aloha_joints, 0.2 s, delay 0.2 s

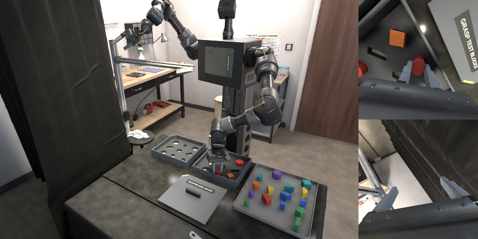R joints 161 32 -147 121 -81 -12 -130, 528 -471 657, 60 -62 -50, 80 44 41, 110. L joints 61 36 -100 95 -63 -25 24, 430 263 38, 0 0 -100, 86 -51 0, 30. Torso joints 859. Base. Camera 1201 874 815, -58 -69 -43, -75 66 -4
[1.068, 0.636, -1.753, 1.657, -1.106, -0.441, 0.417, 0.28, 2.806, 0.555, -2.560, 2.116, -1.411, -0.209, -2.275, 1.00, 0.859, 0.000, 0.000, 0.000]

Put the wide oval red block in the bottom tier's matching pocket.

[1.074, 0.639, -1.750, 1.668, -1.116, -0.439, 0.426, 0.38, 2.806, 0.555, -2.560, 2.116, -1.411, -0.209, -2.276, 1.00, 0.859, 0.000, 0.000, 0.000]
